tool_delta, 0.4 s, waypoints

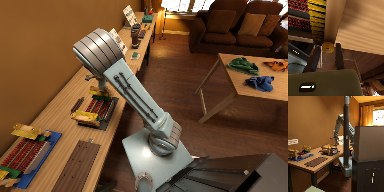R -275 523 460, 0 100 0, -25 0 97, 41. Camera 1463, 0 81 59, 100 0 0

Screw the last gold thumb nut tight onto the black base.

R516492500500499391500
